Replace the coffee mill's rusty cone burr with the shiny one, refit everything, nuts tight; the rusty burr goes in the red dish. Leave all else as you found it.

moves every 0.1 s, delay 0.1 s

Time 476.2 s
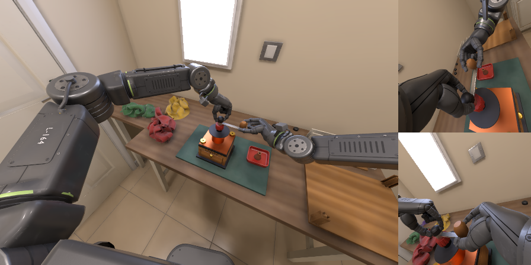C545 R543587348415536538540500592018t513518604i513561605m505536562r492534556l482533550e615531267 L523585356500600500402500480013t513479604i513446605m506462553r492464547l482465543e434540317

L499499499500485500500t500502500i500499500
L500499499500471500500t500503500i500499500
L500499499500455500500t500503500i500498500
L500499499500442500500t500505500i500493500m500501503r500500502l500500502e519455489
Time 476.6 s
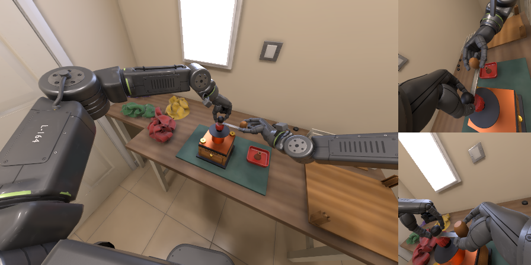C545 R543587348415536537540500592018t513518604i513561605m505536562r492534556l482533550e615531267 L523585356500600500409500459016t513482605i513443606m506462553r492466548l481466543e434532315

L500499500500435500500t500503500m500500505r500499504l501501502
L500499500500431500500t500501500r500501504l501501505
L500499501501430500500m499500505r500500502e552476492
L500498501502433500500m499501504r500500502
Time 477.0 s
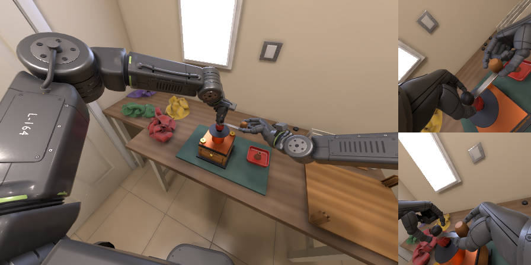C545 R543586348414536538540500592018t513518604i513561605m505536562r492534556l482533550e615531267 L523585356500600498462498407022t513485604i513437606m506463558r492466552l482467546e446520313

L499498501502439500500m500501504r500500502e555491493
L499498499501450500500t500495500i500506500r500501503l500500502e549493491
L499499499500465501500e540492489
L499499498500479501500t500495500i500506500
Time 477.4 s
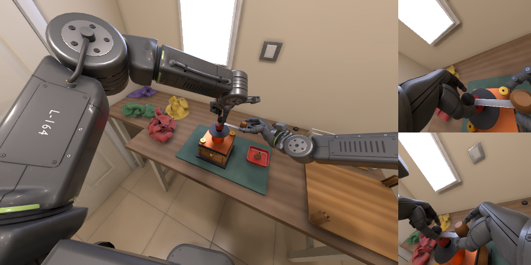C545 R543586348414536538540500592018t513518604i513561605m505536562r492534556l482533550e614531267 L523585357501600500529500404018t513482605i513440606m506464562r492466555l482467549e462516309

Lt500498500i500506500
Lt500501500i500506500
Lt500499500i500503500
L499500499500505500500t501494499i501505499e498498500
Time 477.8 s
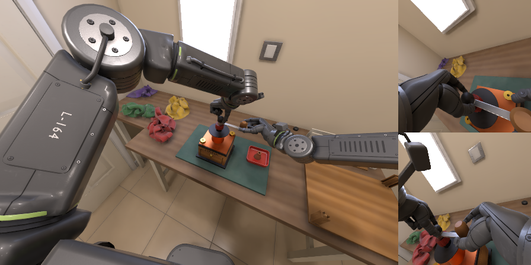C545 R543586348414536538540500592018t513518604i513561605m505536562r492534556l482533550e614531267 L523585357500600500541500409014t513481605i512445606m506464562r492467555l482467550e465515308

L499500498500515500500t501488497i502508497m500500498r500500498l500500498e489498502
L499500498500529500500t501486497i502511496m500500497
L499500498500543499500r500500497l501500498e456512513
L499499498500554499500i501513496m500500497l501499498e445523517
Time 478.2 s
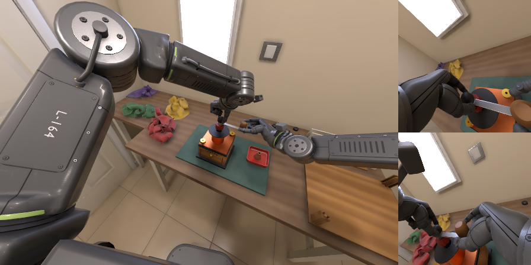C545 R543587348414536538540500592018t513518604i513561605m505536562r492534556l482533550e614531267 L523585357499600500521500402011t513479604i513446605m506464560r492467554l482467548e458515310

L498499498500561499500t500488497m500500497r500500498
L498499498500565499500r500500498l500500498
L498499498500567499500m500500497r500500498l500500498
L498499498500565499500
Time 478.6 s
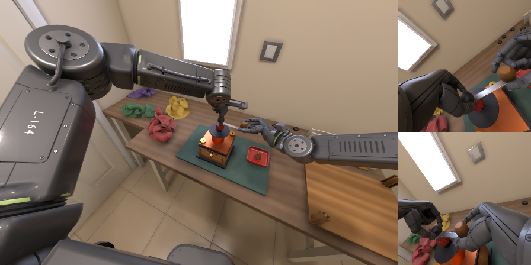C545 R543587348415536537540500592018t513518604i513561605m505536562r492534556l482533550e615531267 L523585356499600499452499412011t514478604i513446605m506464557r492467551l482466546e440524314

Rt500501501 L498499499500560499500t499488497i502513496m500500497r500500498l500500498
L498499500501551498500e491536509
L499499500500541498500
L499499499500527498500t499494499i501507499
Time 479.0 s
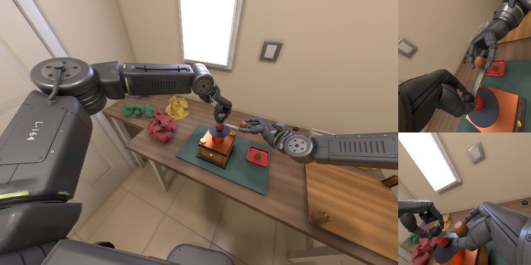C545 R543586348415536538540500592018t513518605i513561605m505536562r492534556l482533550e615531267 L523585356499600500407499463011t514478604i513445605m506464554r492467549l482466544e434536316

Lt501500500i500500501m500500501r500500501l500500501
L499499498500499500500t500501500i500499500
Rt500501499 L499500499500486500500t499502500i500499499
Rt500500499 L500500499500471500500t499502500i500498499
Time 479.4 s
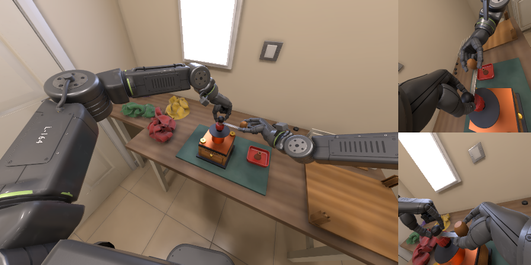C545 R543586348415536538540500592018t513518605i513561605m505536562r492534556l482533550e615531267 L523585356500600500403500476013t515480605i512444606m506464554r492467550l482466545e434538317

L500499499500455500500t500503500i500498500e507463491
L500499499500442500500t499505500i500493500m500500503r500500502l500500501
L500498500500435500500t499503500i500494500m500500505r500500503
L501498500501431500500t499502500i500496500m499500505l500500501e543466491
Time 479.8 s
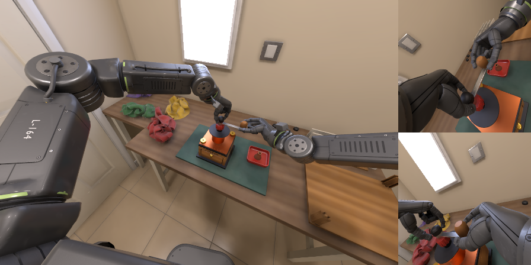C545 R543586348415536538540500592018t513518604i513561605m505536562r492534556l482533550e615531267 L523585356499600499429499430020t514484605i512439605m506464556r492467551l482466545e439524314

L500498501501430500500m499500504l500500501
L500499501502433500500m500500503r500500502l500500501e556484493
L499499501501439500500l500500501
L499499499501450501500t499495500i500506500r500499503l501501504e550492490
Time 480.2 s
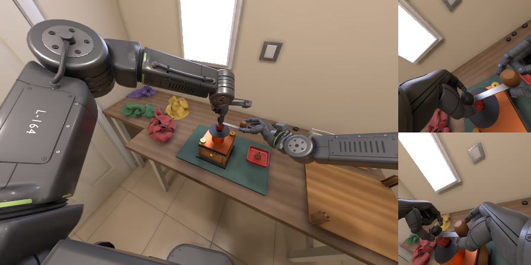C545 R543586348414536538540500592018t513518604i513561605m505536562r492534556l482533550e614531267 L523585357500600499501499400022t513484605i512436605m505464561r492467553l482466546e455518311

L499499499501465501500e540492489
L499499498501479501500t499495500i500506500e528492490
Lt500495500i500506500
Lt501500500i500506500
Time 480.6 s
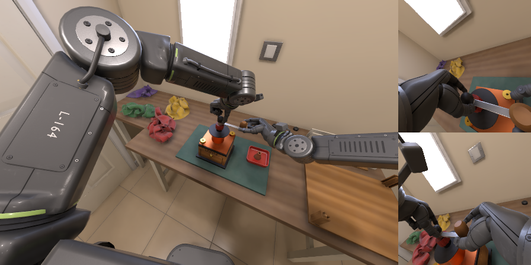C545 R543586348414536538540500592018t513518604i513561605m505536562r492534556l482533550e614531267 L523585357500600500540500408014t512480605i512443606m506464562r492466556l482467550e465515308

Lt501499500i501503500
L499499499499506500500t501494498i501505498r500500499l500500499
L499499499499515500500t501488497i502509497m500500498r500500497l500500498
L499499499500529500500t501486496i502512496m500500497
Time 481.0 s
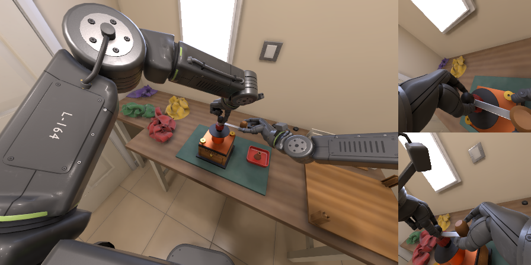C545 R543587348414536538540500592018t513518604i513561605m505536562r492534556l482533550e614531267 L523585357500600500538500408012t513479604i513445605m506464562r492466555l482467550e464515308

L499500498500543499500t500488497l501500498e457511512
L499499497500554499500m500500497r500500498l501500498e444521516
L498499498500561499500m500500497r500500498
L498499498500565499500r500500498l500500498
